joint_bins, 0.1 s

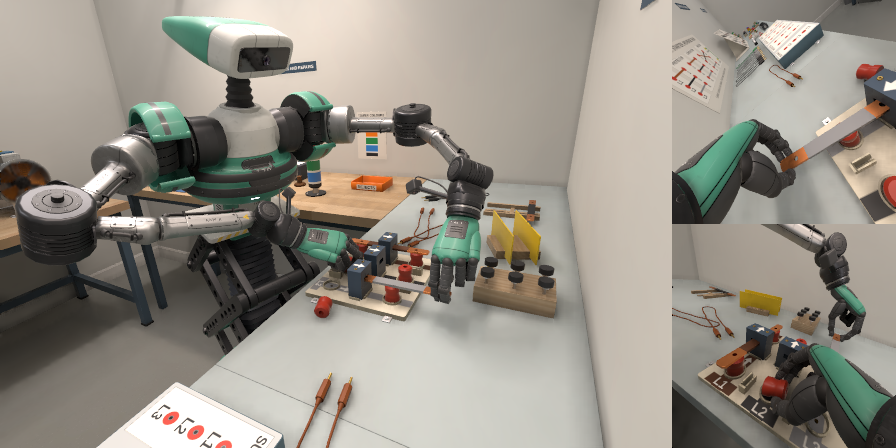R joints 84 50 -104 134 18 -37 91, 366 51 835, -7 49 -87, 84 49 21, 25, tips 15 26 124, 24 65 125, 7 66 125, -10 40 65, -21 39 59. L joints 101 32 -102 72 118 -49 -42, 613 69 856, 1 0 -100, -34 94 0, 16, tips 15 -32 124, 23 -62 125, 6 -62 125, -10 -42 56, -22 -41 51. Torso joints 201. Base. Camera 920 -438 1216, -71 60 -36, 66 75 -6

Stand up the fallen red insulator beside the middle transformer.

129 128 128 129 129 128 128 23 128 128 128 128 128 128 128 128 128 128 128 127 129 128 127 128 128 128 128 128 128 128 4 128 128 128 128 128 128 128 128 128 128 128 128 128 128 128 128 128 128 128
